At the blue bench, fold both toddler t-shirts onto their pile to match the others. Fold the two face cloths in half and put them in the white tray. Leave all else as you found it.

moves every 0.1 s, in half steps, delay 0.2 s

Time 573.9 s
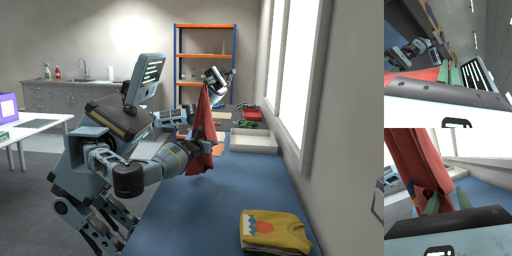C516 R520605570546509588589500454040e448601459 L514537577450510414445420523004e503592654

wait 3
R500510500
R500522500500500500503
R500528500500500500503
R498528500
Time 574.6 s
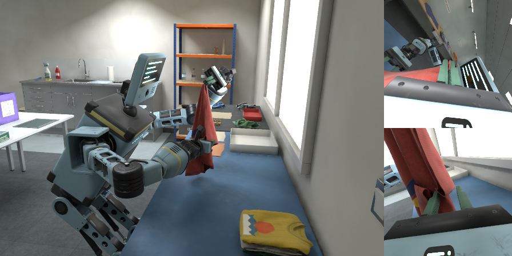C516 R520605570546509588589500454040e448602459 L514537577450510414445420523004e503592654

R496522501
R494514501500500500506
R487506504
R479502510
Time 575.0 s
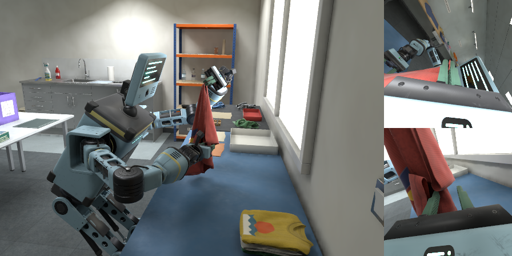C516 R519611570546509588589500454043e448606458 L514537577450510414445420523004e503592654

R485494507
R494488503
R500480502
R500474502
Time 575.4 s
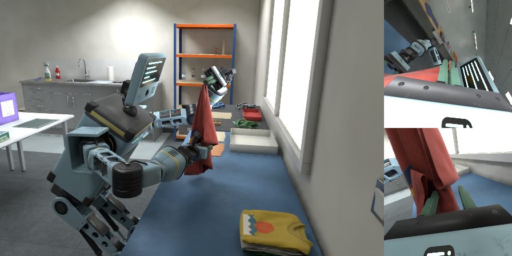C516 R516611571546509588589500454049e448601458 L514537577450510414445420523004e503592654

R498472500
R498478500
R500488500
hold
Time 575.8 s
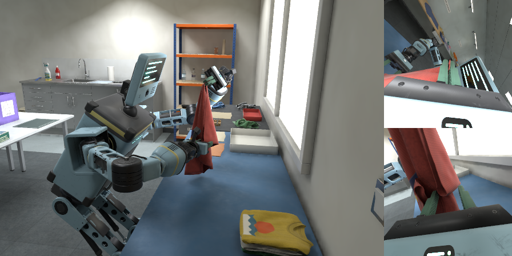C516 R516607572546509588589500454049e447596458 L514537577450510414445420523004e503592654

hold
hold
hold
hold
